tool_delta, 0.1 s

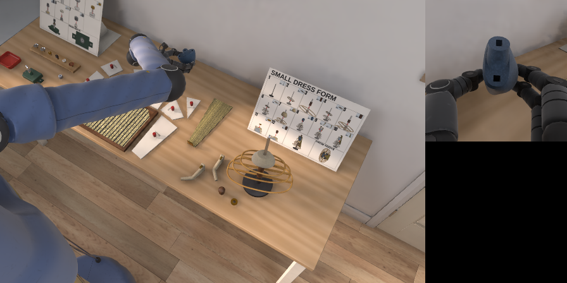R -123 1242 1227, 83 43 35, 40 -3 -92, 43, tips 0 -30 176, 15 39 178, -15 31 178. Base. Camera 2087, 0 85 53, 100 0 0

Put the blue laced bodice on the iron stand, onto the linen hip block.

R513519505512505492485t500513496i500491499m500487497 B500500500
